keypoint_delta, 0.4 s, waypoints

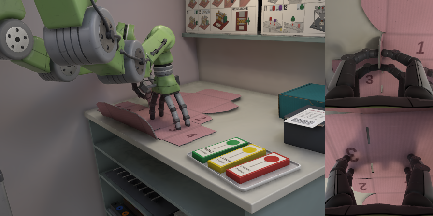R -22 378 1107, 0 100 0, -55 0 83, 126, tips 18 -74 147, 18 74 147, -18 74 146, -18 -74 147. L -92 354 1319, 21 97 14, 57 0 -82, 0, tips 19 11 131, 18 -3 130, -18 -4 129, -18 6 129. Base. Camera 1273, -3 29 96, 99 12 0

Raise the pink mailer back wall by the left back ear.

R500515497495501507503501492t500509503i500493502m500498501r500508502 L482495480499501500499500500t500486491i500518487m500518488r500482487 B500500500
